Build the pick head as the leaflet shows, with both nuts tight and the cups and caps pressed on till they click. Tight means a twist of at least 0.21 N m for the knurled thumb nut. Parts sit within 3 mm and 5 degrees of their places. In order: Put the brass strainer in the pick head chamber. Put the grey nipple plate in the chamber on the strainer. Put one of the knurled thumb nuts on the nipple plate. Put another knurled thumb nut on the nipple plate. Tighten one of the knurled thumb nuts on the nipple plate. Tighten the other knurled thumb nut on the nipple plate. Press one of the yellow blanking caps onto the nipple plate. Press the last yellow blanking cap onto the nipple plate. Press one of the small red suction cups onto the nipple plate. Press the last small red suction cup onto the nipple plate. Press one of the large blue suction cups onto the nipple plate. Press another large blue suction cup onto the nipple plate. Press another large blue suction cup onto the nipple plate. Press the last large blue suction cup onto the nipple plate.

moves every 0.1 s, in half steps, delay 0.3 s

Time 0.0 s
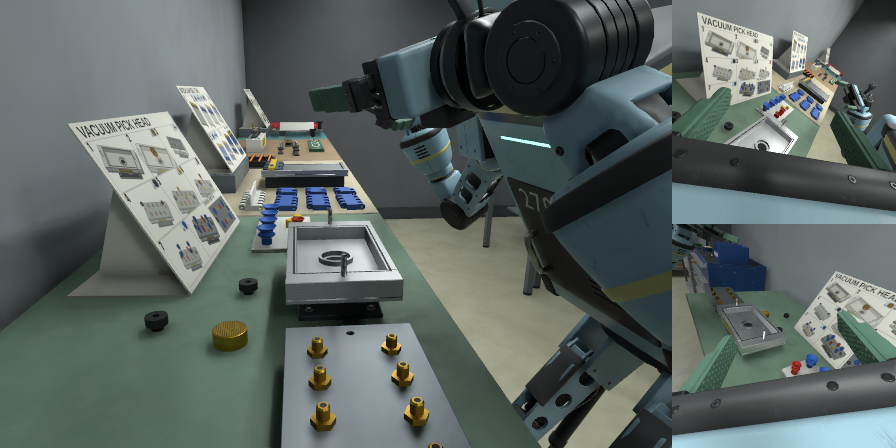C516 R519511503452508413418460542110e585573548 L508497372451507587582470549110e577550295

hold
B499502498
B497509494
B495517489
B493524485
B492529482
B491530480
B492528481
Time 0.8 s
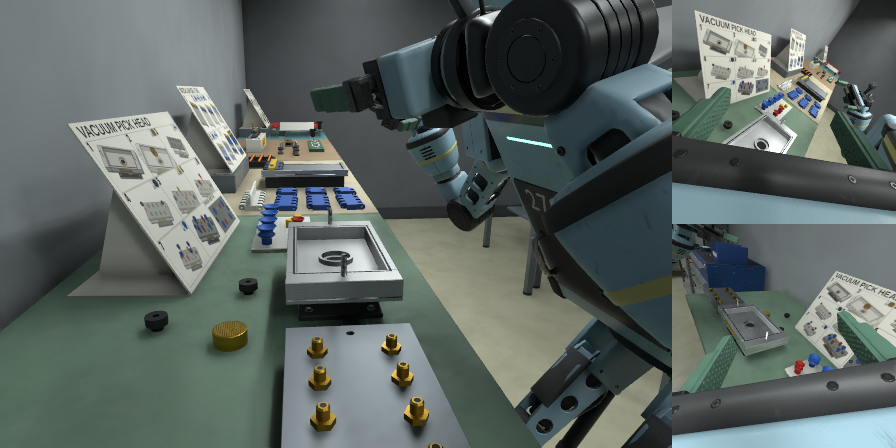C516 R523511501450508414419461544110e589573545 L509497371453507588583470547110e576550293

B493523484
B495516489
B497509495
hold
hold
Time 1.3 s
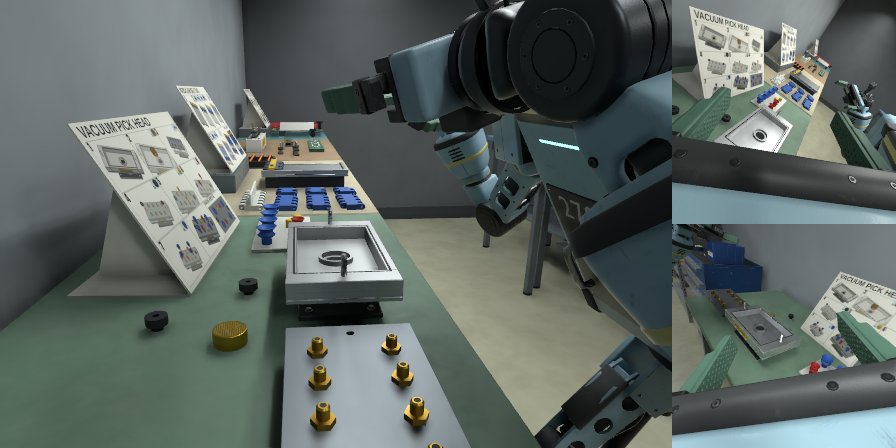C516 R535510492444508418422460549110e604573532 L512497363459507591586470541110e574550281

hold
hold
hold
L494508503496498498460
L485520508491494493460
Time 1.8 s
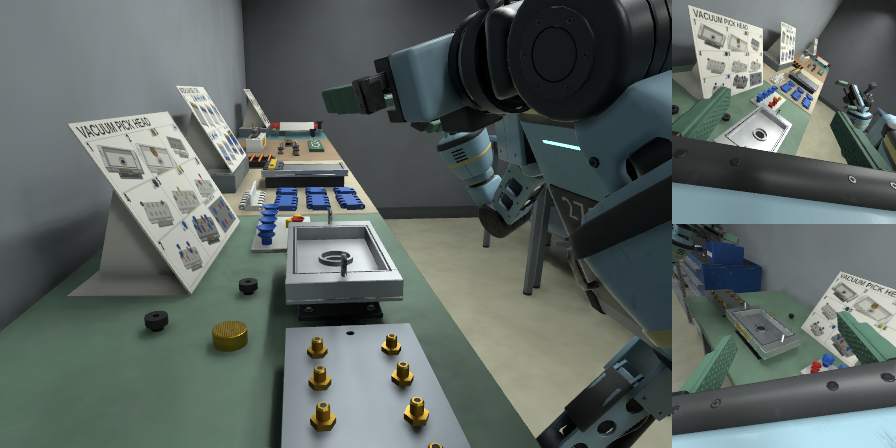C516 R535511492444508418423460549110e606573530 L512497363459507591586470541110e574550279

L474534511486492486460
L466546514480490483472
L459554517476486481500
L457556519475484479500
L457556519475486479500
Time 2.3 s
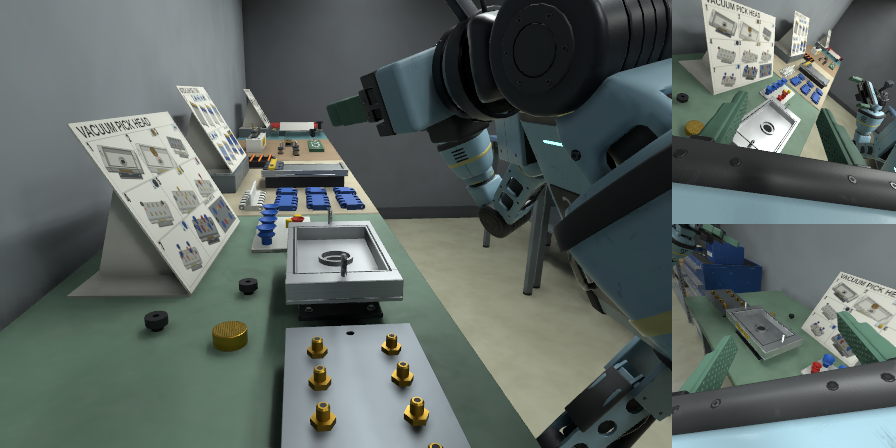C516 R536511492444508418423460549110e606573530 L508502365456518588582468548068e572548279

L457556517473486478500
L459556517473486478500
L459556517475486479500
L459558517475484479500
L459556517474484481500
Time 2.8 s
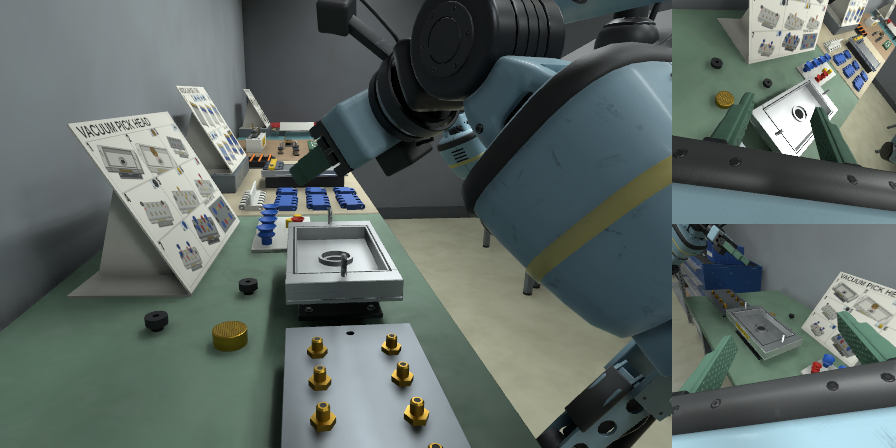C516 R536511492444508418423460549110e606573530 L496518370451548573568467566062e562541282

L462554515474486481500
L462554515475486479500
L462554515473486478500
L462554515473486478500
L462554515475484479500
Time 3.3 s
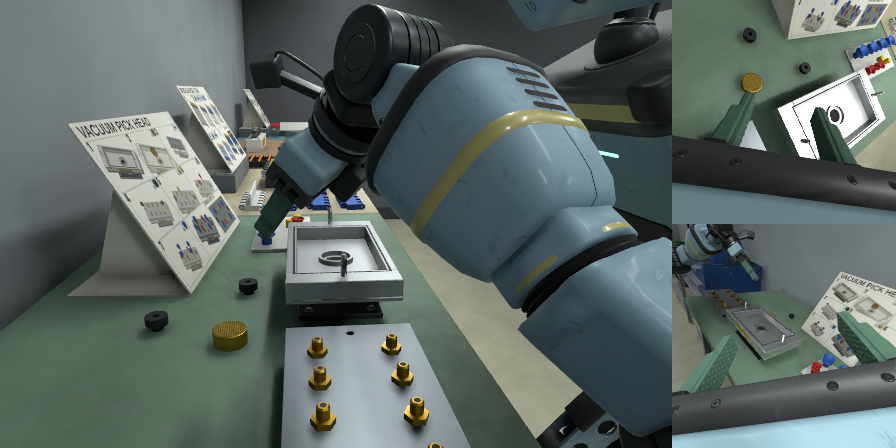C516 R536511492444508418423460549110e606573530 L485533374455572552551474582062e550536292

L462552515474484481500
L464550515474486481500
L466550516475486479500
L468550514476486481500
L472546511478488483500
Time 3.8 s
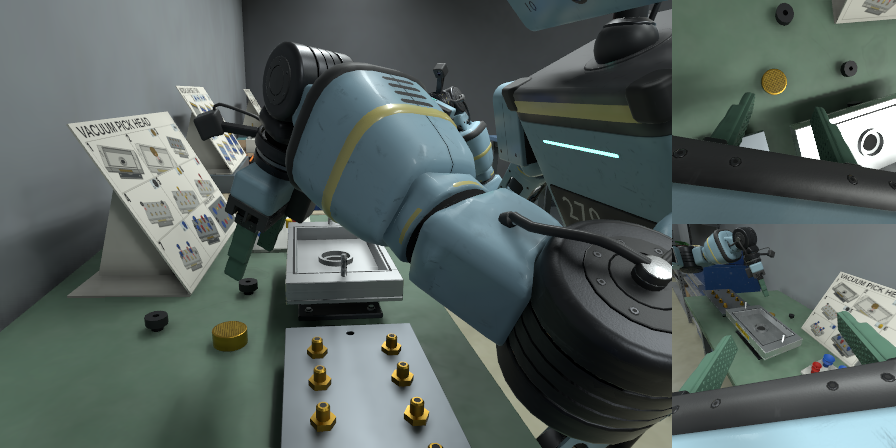C516 R536511492444508418423460549110e606573530 L474548379466591525534487593062e538531308

L483540506487494490500
L491532505496498498500
L496520501
hold
L500500500
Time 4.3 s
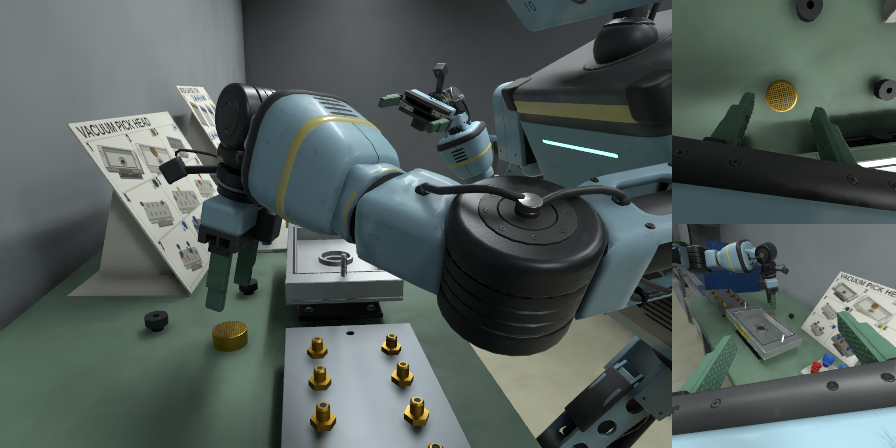C516 R535511492444508418423460549110e606573530 L467561382478597506524500597062e531528325

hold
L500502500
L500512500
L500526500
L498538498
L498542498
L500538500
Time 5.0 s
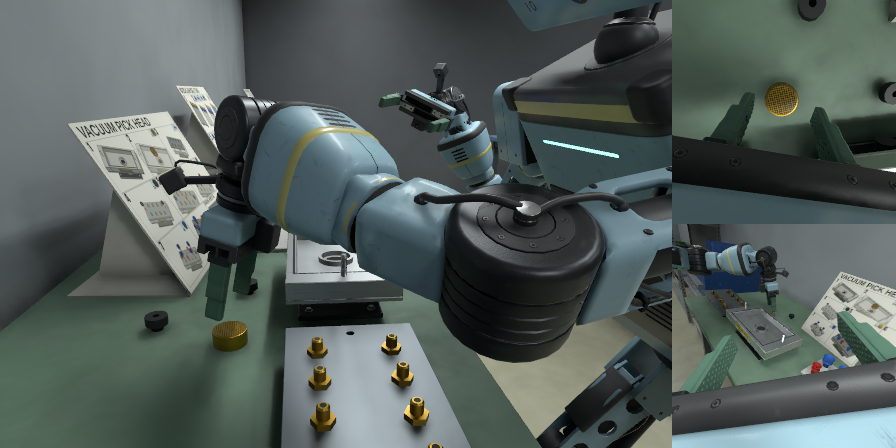C516 R536511492444508418423460549110e606573530 L467563382478597506524500597062e531529325

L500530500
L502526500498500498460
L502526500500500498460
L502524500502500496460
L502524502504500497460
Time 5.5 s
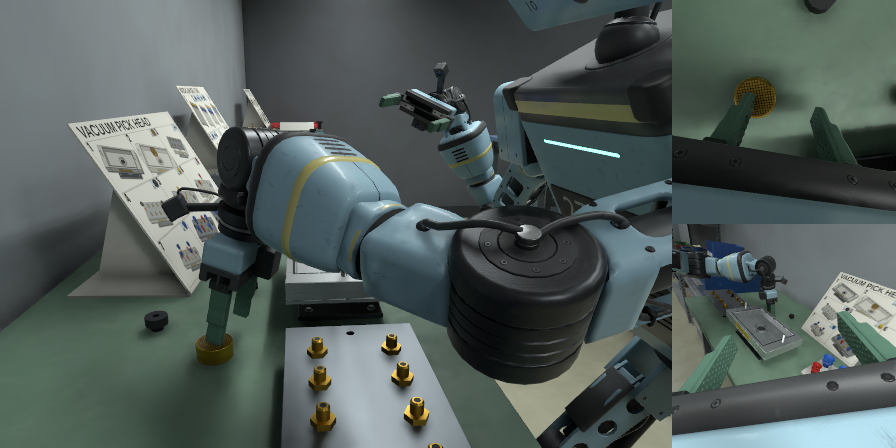C516 R536510492444507418423460549110e606573530 L467570382477597505524500597062e532533325

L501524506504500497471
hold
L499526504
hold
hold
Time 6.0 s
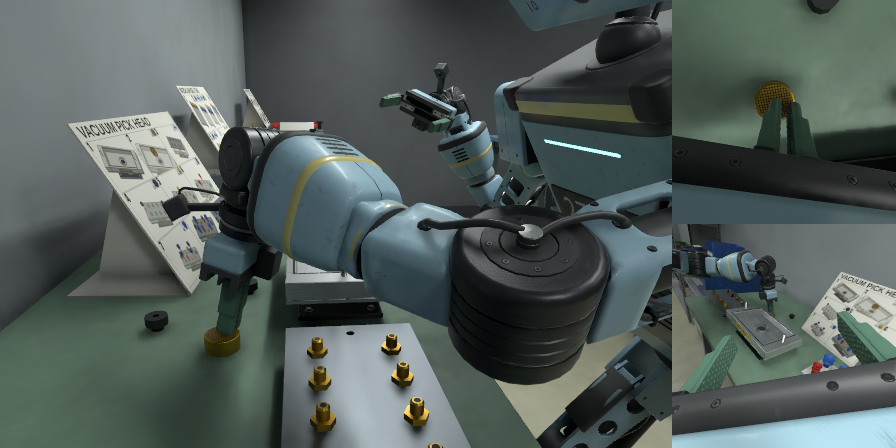C516 R536511492444508418423460549110e606573530 L467570381477597504524501597001e532533325

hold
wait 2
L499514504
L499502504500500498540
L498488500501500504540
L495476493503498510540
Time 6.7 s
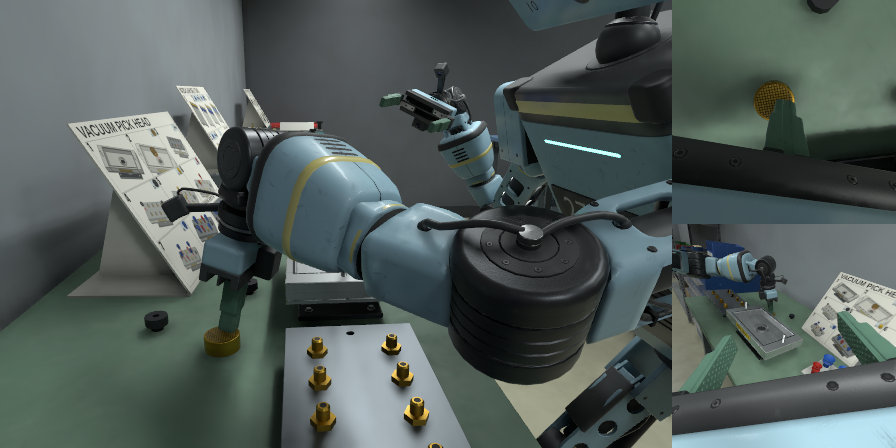C516 R536511492444508418423460549110e606573530 L467570381477597505524501597000e532533325

L493474489504498515540
L491484489506498517529
L493492491504498515500
L495494493503498510500
hold
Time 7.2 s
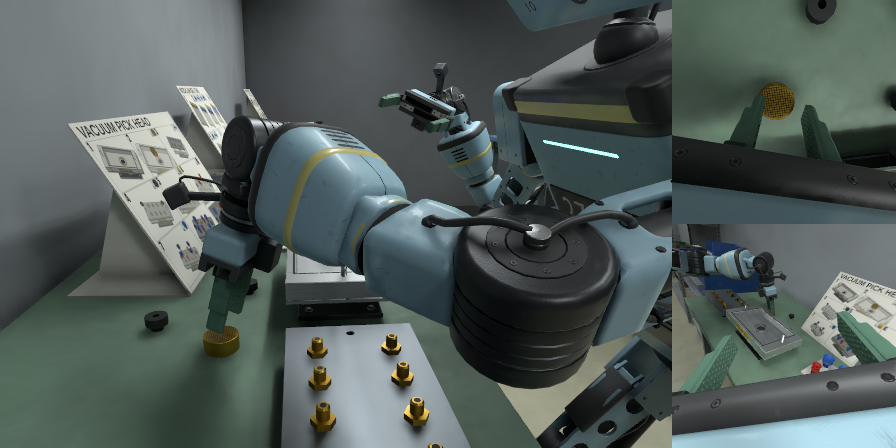C516 R536511492444508418423460549110e606573531 L466567380471596506523500597048e533532322

hold
hold
L498516500
L498532500
L498538498
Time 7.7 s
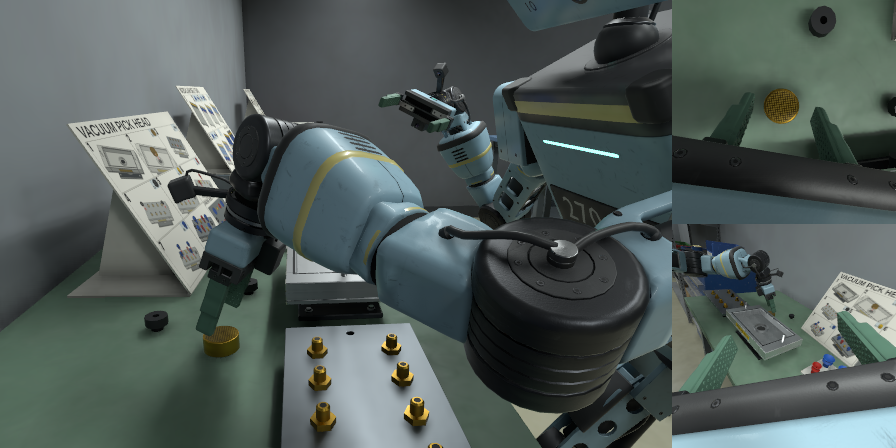C516 R536511492444508418423460549110e606573530 L465565379464593508522500598062e534533318

L500534498
L500520500
hold
hold
L500500500500500500460
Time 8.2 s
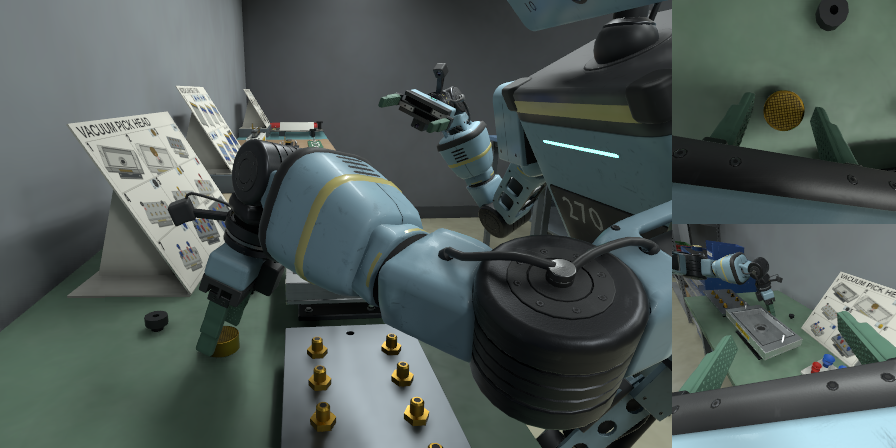C516 R536511492444508418423460549110e606573530 L464572378464593508522500598062e535537318

L500500500500500500460
L500500500500500500460
L500500500500500500460
L500502500500500500490
L500502500500500500490
L500500500500500500490
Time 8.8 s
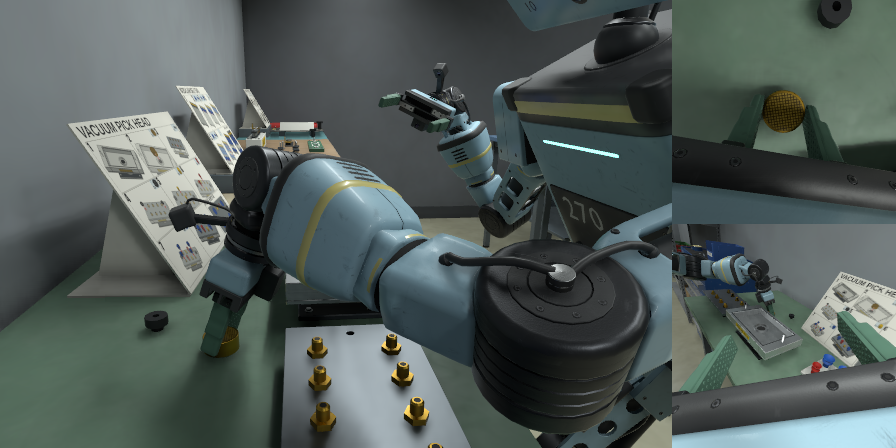C516 R536511492444508418423460549110e606573530 L464573378464593508522500598042e535537318

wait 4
L500486500
L502466500
L505438507
L512420516500502500500
L528418534500508500500
L542426550500512500500
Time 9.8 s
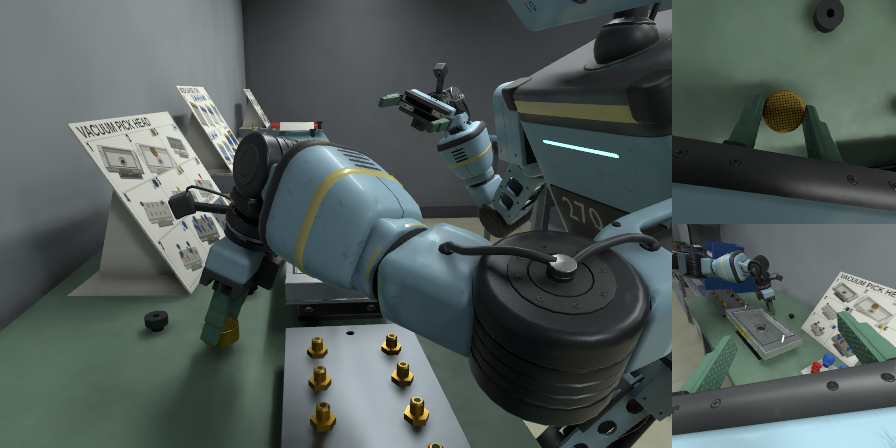C516 R536511492444508418423460549110e606573530 L465568379464593508522500598042e535535318

L554446566498518500500
L563466577500522498500
L568480579500522498500
L568486579500520500500
L568488581500520500500
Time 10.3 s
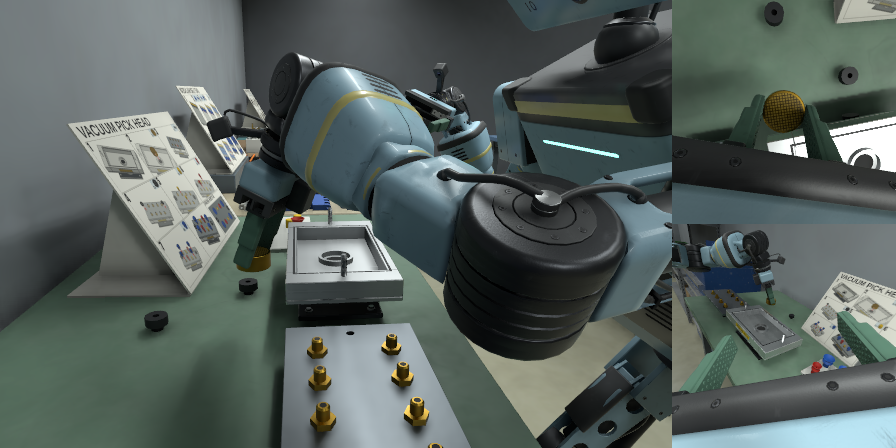C516 R536511492444508418423460549110e606573530 L475549391464593512533500595042e532526322

L568490581500520500500
L563502573500520500500
L553516561500518498500
L532528536
L512530514
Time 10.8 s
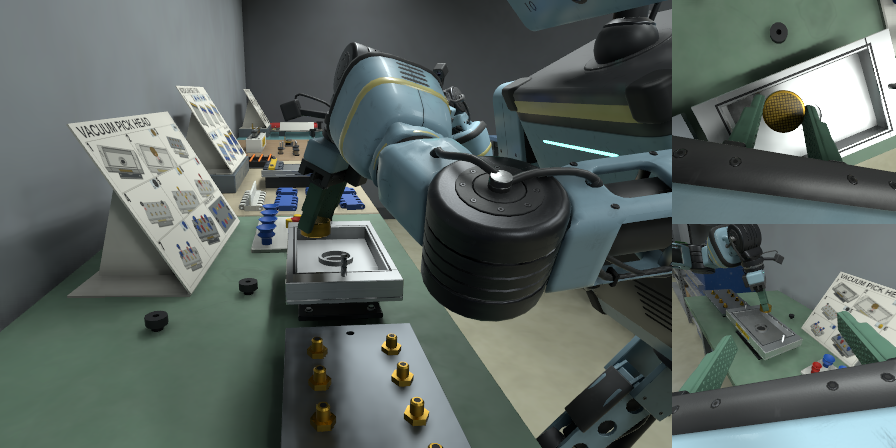C516 R536511492444508418423460549110e606573530 L494546413467593518550501586042e529525333

L504520502
L500506500
hold
hold
L498512500
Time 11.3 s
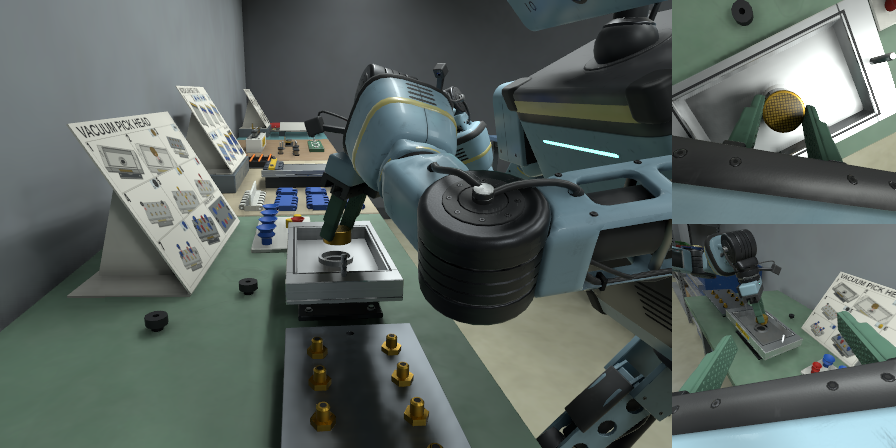C516 R536511492444508418423460549110e606573530 L501552420470593520555500583042e529529338

L496524498
L496524498
L500518498
L500516500
L500514500
L500512500
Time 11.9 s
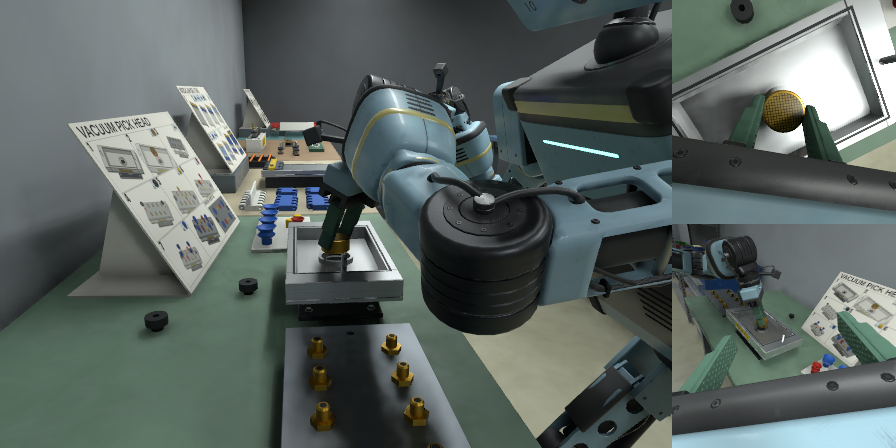C516 R536511492444508418423460549110e606573530 L500555420469593520555500583042e529531337

L500512500
L500508500
hold
hold
L500504500500500500516
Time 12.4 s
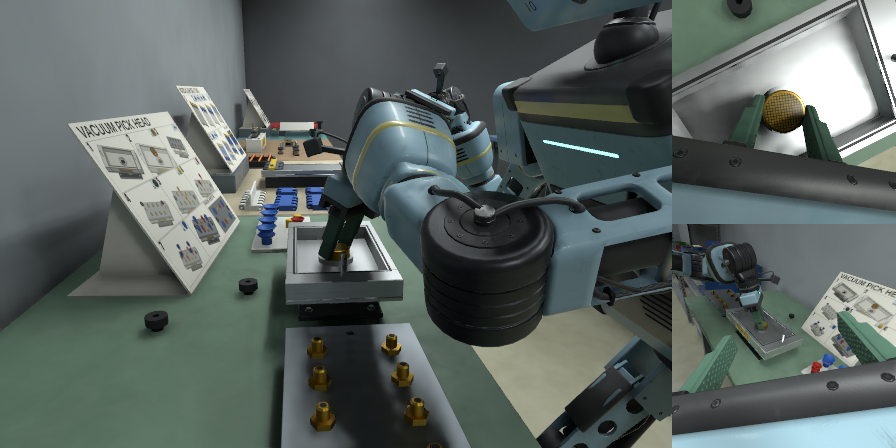C516 R536511492444508418423460549110e606573530 L500559420469593520555500583042e530533337

hold
L498504498500500500500
hold
hold
hold
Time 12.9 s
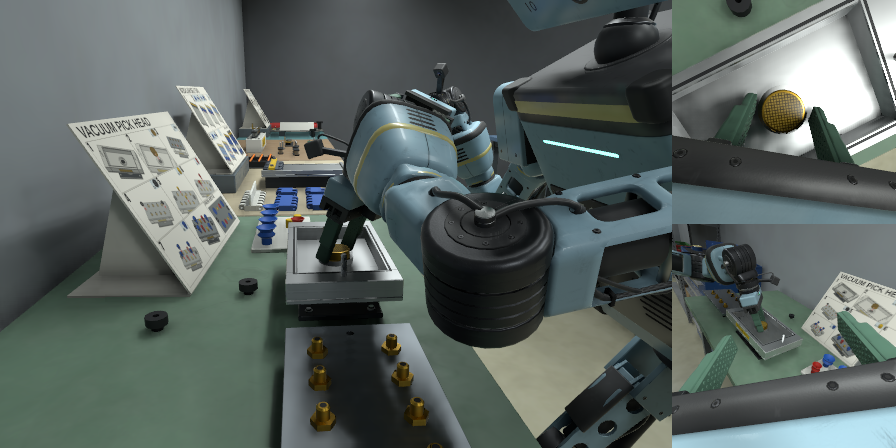C516 R536511492444508418423460549110e606573530 L500560420469593520555500583058e530533337

R495504489502502496460 L500484500
R486508480503504492460 L500466498
R469510478506506489460 L501442492
R456512480508508487460 L500428488
R469508488505506491460e476490511 L499452490
Re461516487
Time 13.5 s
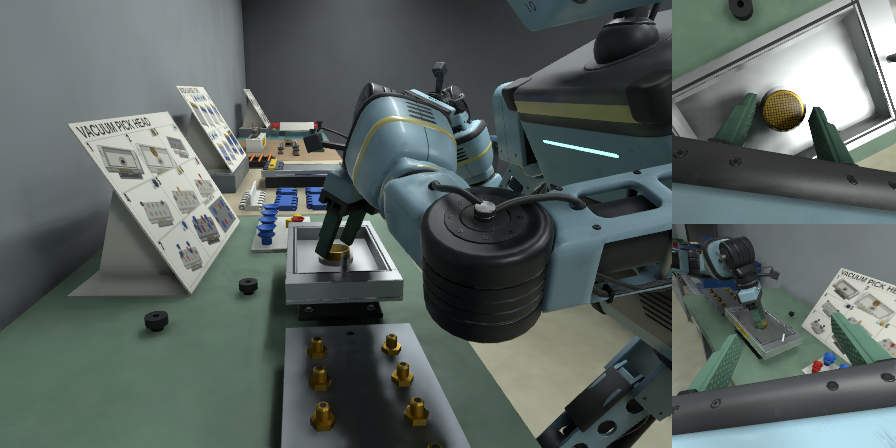C516 R534511490443510419422462550090e606572531 L500556420469593520556500583058e530531337

Re457526476
Re455526474
Re453524472
Re451522471
Re451518471
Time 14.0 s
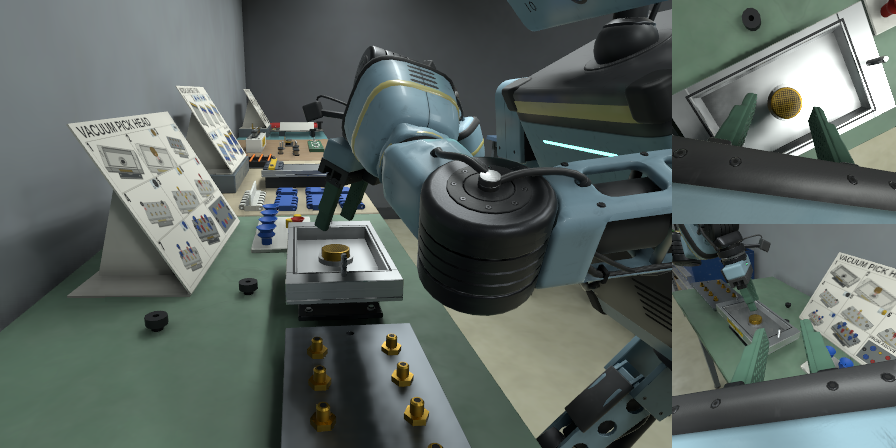C516 R528513487440517422422465552036e599571532 L500546418469593520556500583058e529526336

R487502492501500496500e454508480 L500490488500498500478
R457506474506506489500e465484508 L500466456502494500500e502466456
R431508457510510483500 L498460423502488502500e508442424
R425506440511510481500 L498478405500486502500e518462412
R429504428508510483500 L499500399500486500500e528494409
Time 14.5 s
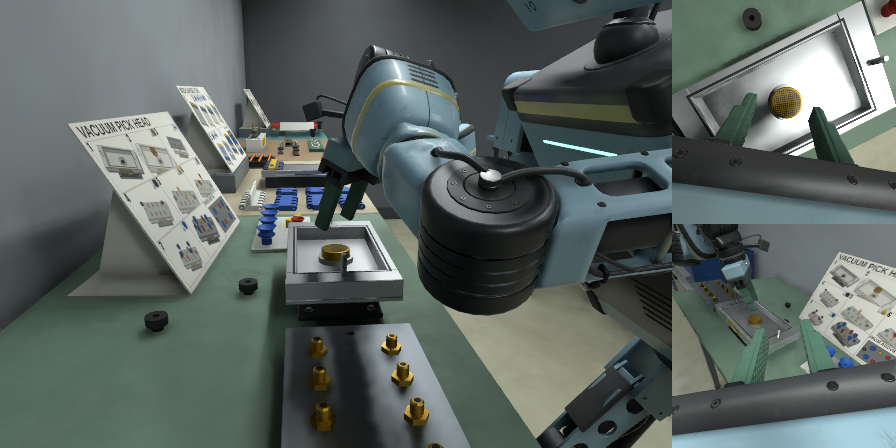C516 R527513487440518422422466552036e585576525 L500545417469593520555500583054e529525336

R436504421508510485500 L499510397502484500500e534512412
R444504416508510487500 L499514399500484500500
R451504413506508487500e420446498 L499516401500486500500
R461504410506508489500e409462472 L498514403500488502500
R472510402506508489500e407470456 L499516399500486502500
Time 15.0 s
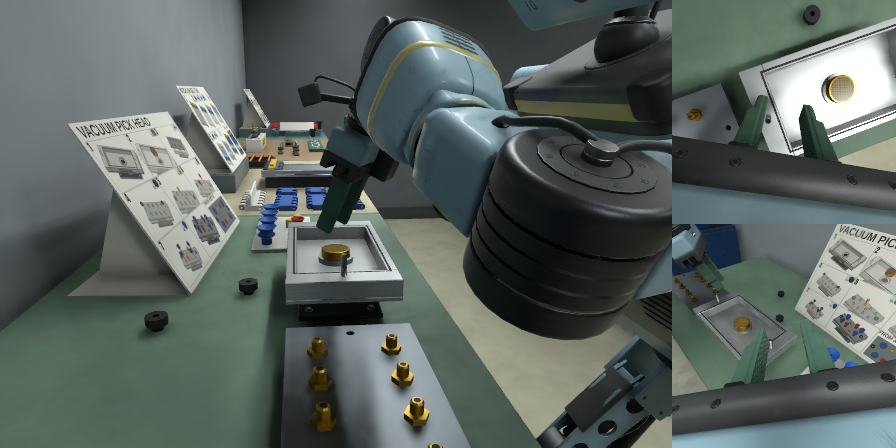C516 R508515470438534429421474556036e574561534 L499541392465592517544500590036e534519312

R485514397506506489500e410472446 L499516397500486502500
R493514396506506489500e413474436 L499516397500486500500
R501518397506508489500 L499514399500486500500
R511524399506508487500 L499516399500486502500
R523528402508506487500 L497516397500484502500
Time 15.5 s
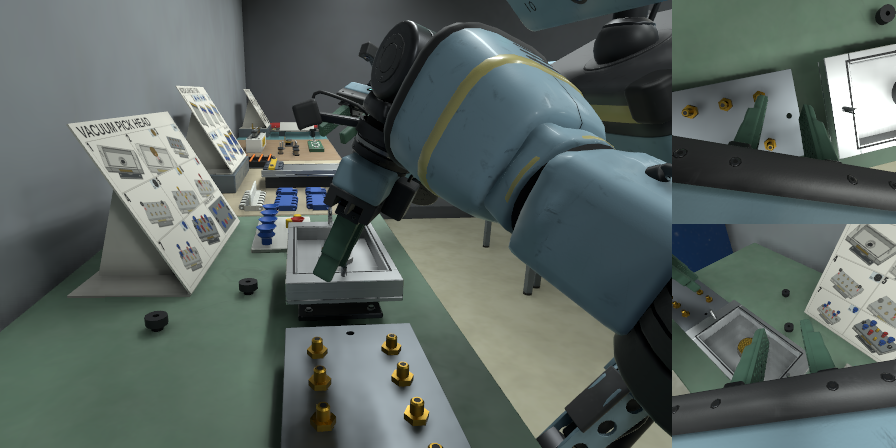C516 R499517444438546436423480560036e551550527 L499546364462591512531500595036e548523291

R534532408508506485500 L499514397500484502500
R542538413508508485500 L499514399500486502500
R549542420508510483500e460480418 L500516407500488502500
R554546428508510483500e464456439 L500520421500488500500
R554546438509510481500e468442451 L500524454
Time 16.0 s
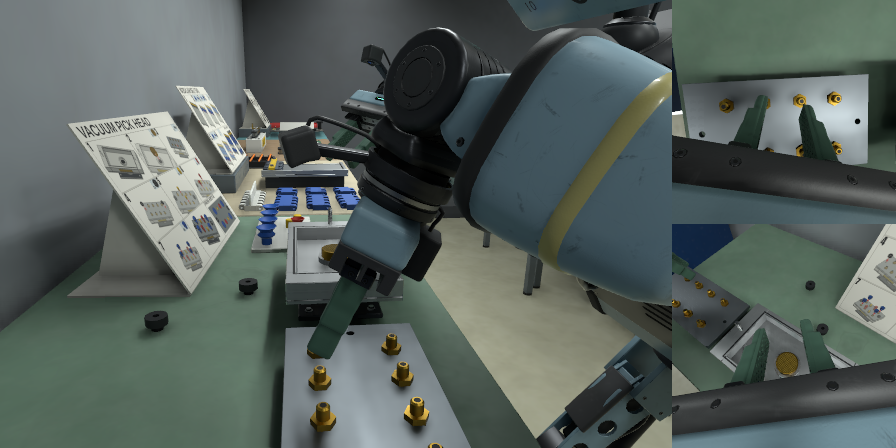C516 R503524417440557444425485565036e531546503 L498550335459591507518500598036e567524275

R550546442511510479500e470438448 L498524482
R534542438511510479500e476440438 L499514494
R517536430511510479500e478442435
R500530419509512479500e486444424
R491526410509512479500e493466412
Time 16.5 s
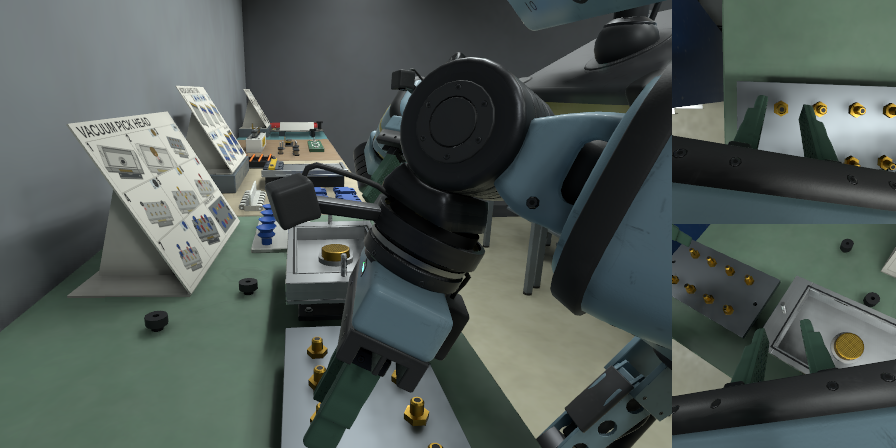C516 R517537398446571455430492571036e521535485 L498555319458591504510500600036e579524269

R488524408509510479500
R489526412509510479500
R490526418509508481500
R493526432506506485500
R495526457503504490500
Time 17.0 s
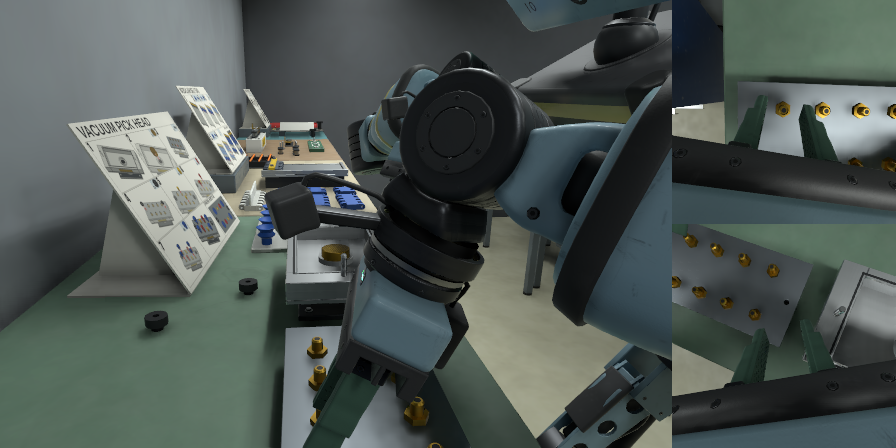C516 R517546375457585469438497578036e518523462 L498556318458591504510500600036e579525269

R496526481
hold
R500504500
hold
hold
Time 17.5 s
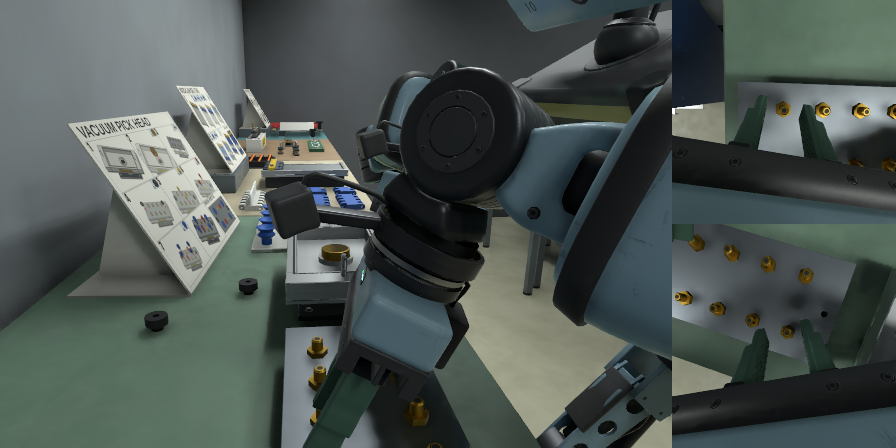C516 R515553360466591476442500582036e521524446 L498556318458591504510500600036e579525269

R500510500 L502516502
R500522500 L501530504
R500534500 L501536504
R502540500 L500532502
R502534500 L500520500
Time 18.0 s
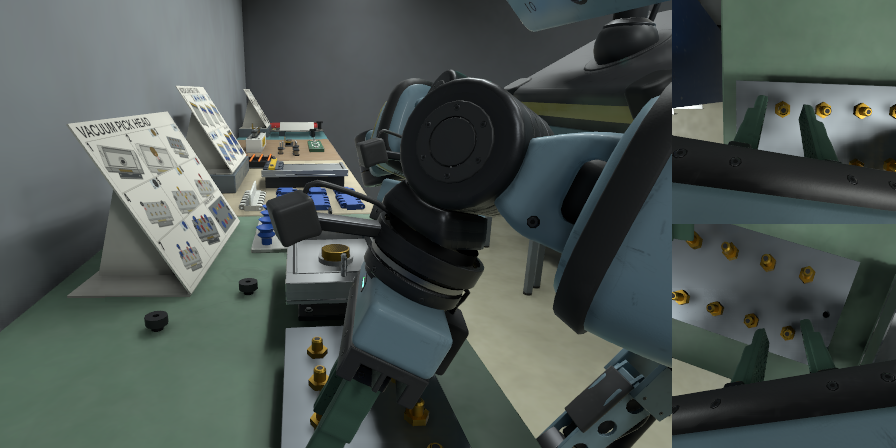C516 R515555360466591475442500581036e521525447 L498558319458591504510500600036e579525268

R500526500
hold
R500504500
hold
R500500500500500500464 L500500500500500500464
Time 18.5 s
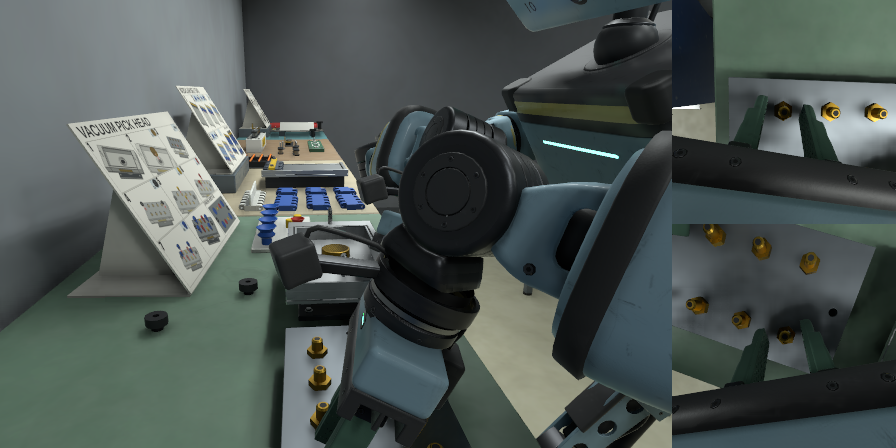C516 R515564360466591475442500581036e522530448 L498564319458591504510500600036e580527268

hold
hold
hold
L500502500
hold
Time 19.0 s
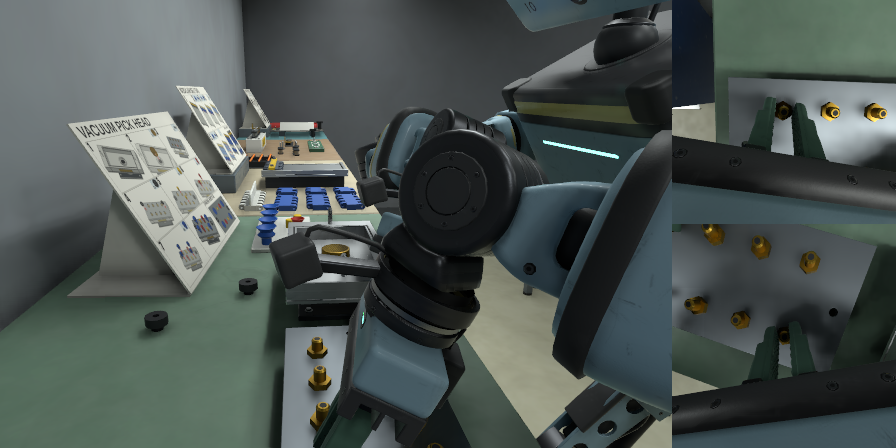C516 R515564360466591475442500581012e522531448 L498564319458591504510500600013e580527268

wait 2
R500488500 L500490500
R500472500 L500474500
R500448500 L500448500
R502428500 L502432502
R502420500 L502422502
R502422502e496444498 L499422504
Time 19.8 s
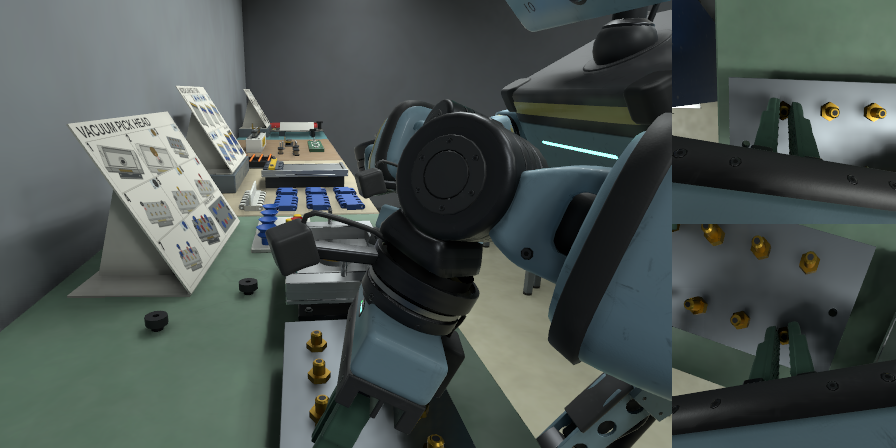C516 R515560360466591476442500581012e522529447 L498560319459591504510500600011e579527269

R499430520e491440519 L497430522
R496442544e489456537 L496442544
R493464570e483472568 L495464570
R493486588e482478592 L492486590
R491496598e487490597 L491498600
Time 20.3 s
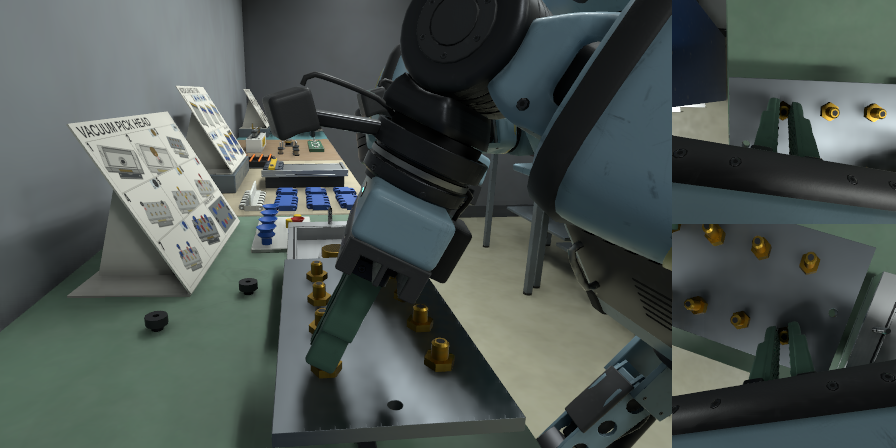C516 R515541363466591476442500581012e521516447 L498541322459591504510500600011e574521270

R491494598 L491494600502500502500
R494496596 L493496598
R492498596 L493496598
R491498598 L493496600e441480563
R491498600 L493498600e447468564
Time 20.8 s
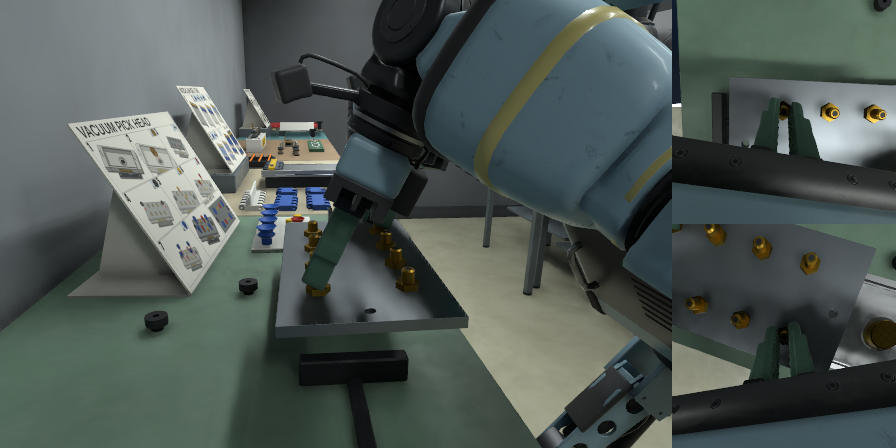C516 R513538388466591476442500581012e517512470 L496539347458591504509500600011e556521282

R491498598 L493496598e451474568
R492498596 L493496598e452482576
R492496596 L494494596e460464572
R492498594 L496496594e464468576
R493498586500502502500 L495496584e470480573
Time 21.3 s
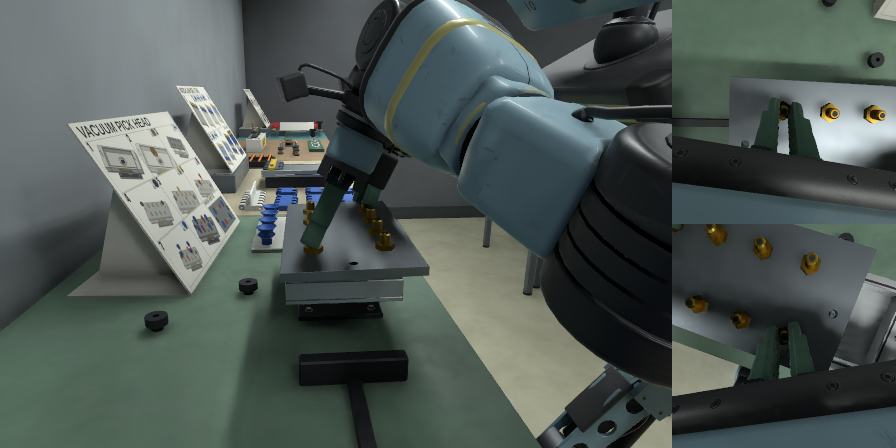C516 R510538415466591476442500581012e522516497 L493539374458591504509500600011e540517301

R495502570 L497502570
R494506546 L496504546
R497512526 L499510526
R499506510
L504498502
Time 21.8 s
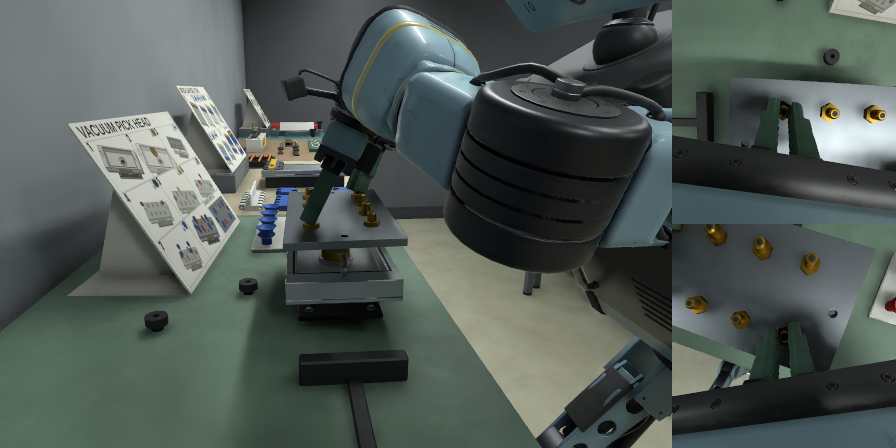C516 R509539437466591476442500581012e534518520 L492539396458590504509500600011e531511320

hold
hold
R498504500 L502500500
R496512501 L502504500
R498512502 L502506500
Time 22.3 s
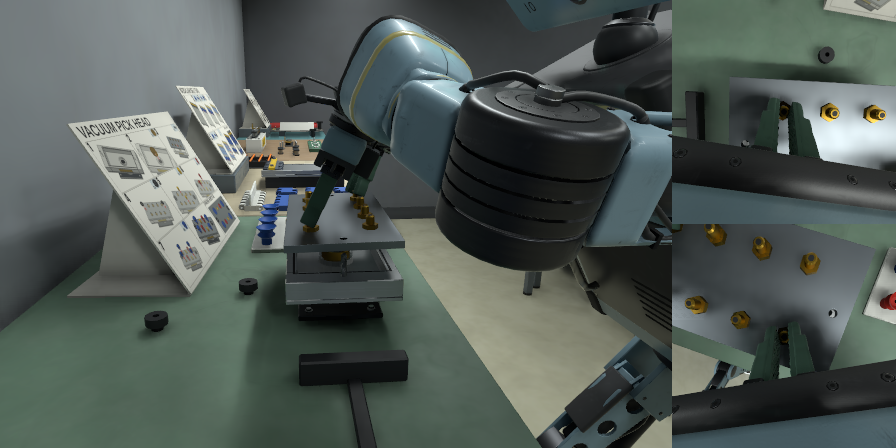C516 R508541439466591476442500581012e536520524 L491541398458590504509500600011e530512323

R500508500 L502504500
R502506498 L502504498
R502506500 L504504501
R502506500 L502506500
R500508500 L502506500
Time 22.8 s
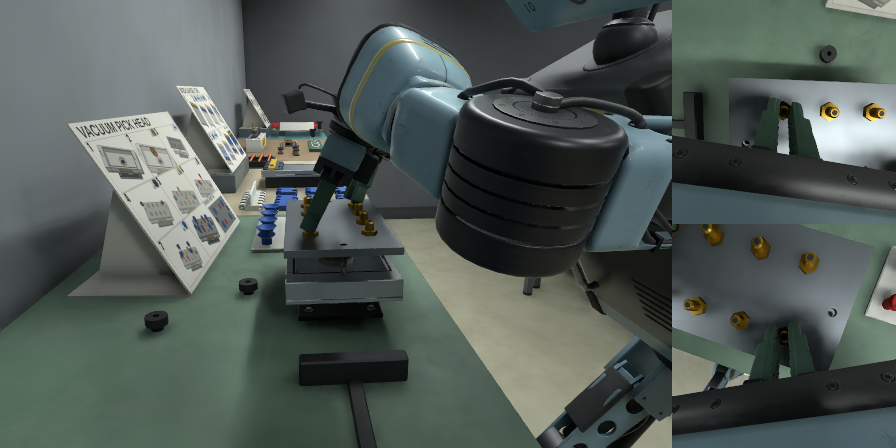C516 R508544439466591476442500582012e537521524 L491543398458590504509500600011e530513323

L502502500
L502498500500500500500
hold
hold
R500506500 L502506500
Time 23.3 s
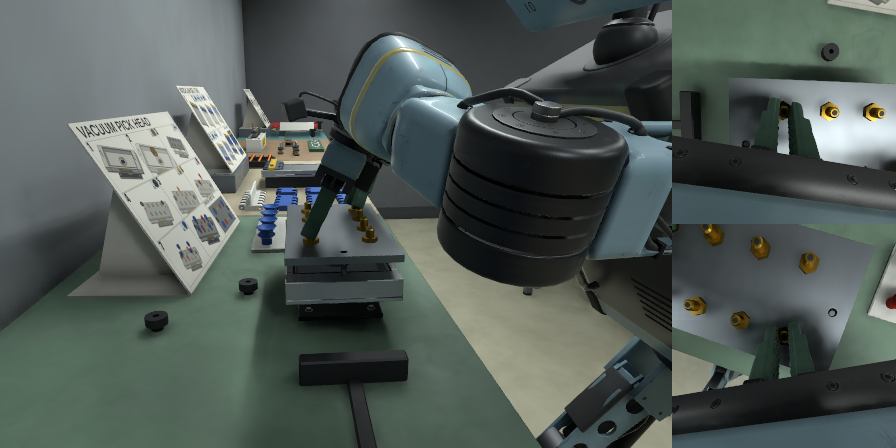C516 R508546439466591476442500582012e537523524 L491545398458591504510500600011e530514323

R500516500 L502514500
R500520500 L502518500
R500516500 L502516500
R500514500 L502512500
R500508500e503500504 L502508500
R500502500e502496502
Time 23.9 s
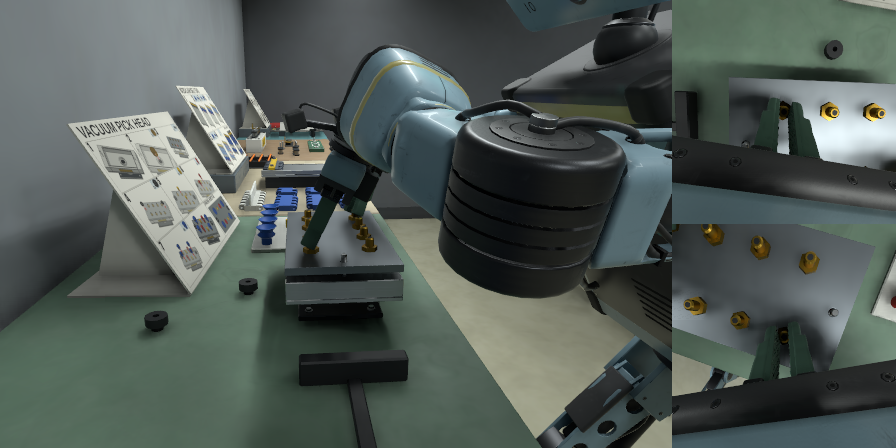C516 R508550439466591476442500581012e538524525 L491549398458591504509500600011e531516322

R500500500e501498504 L502498500
hold
hold
R500504500500500500520 L500500500500500500520
hold
hold
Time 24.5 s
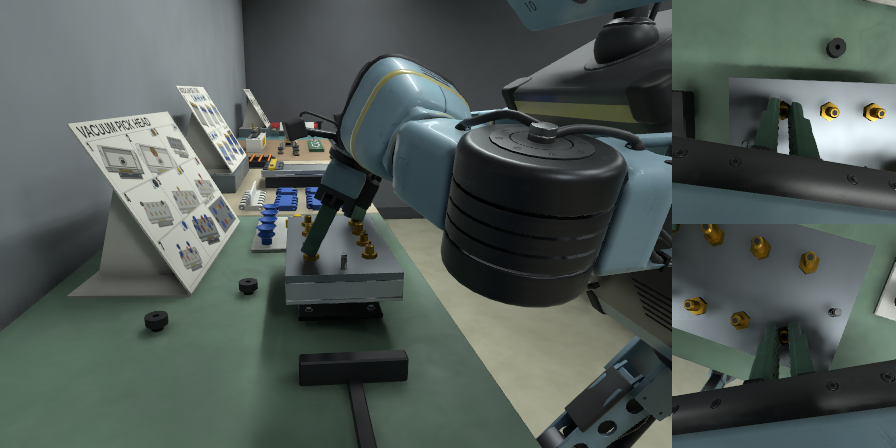C516 R508551439466591476442500581012e539525525 L491551398458591504509500600011e531517322

R500500500
hold
hold
R500484500 L500486500
R496468498500500500516 L497472496500500500516
R483456490502502496500 L481466479500502498500
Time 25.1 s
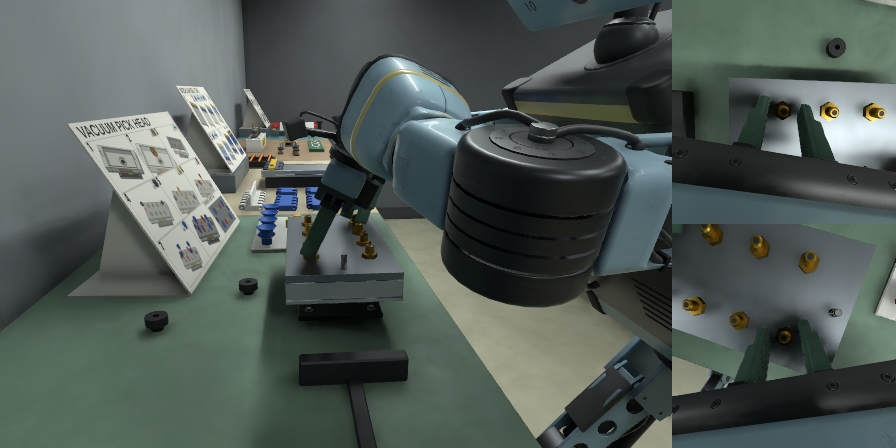C516 R508552439466591476442500581032e539525525 L491551398458591504509500600031e531517322

R464452481505504491500 L461468459
R441472470510504483500 L445476442500504498500
R424500462513506479500 L436482433501506496500
R417514459513506479500 L433484429499506496500
R417516459513506479500 L434486431498506498500
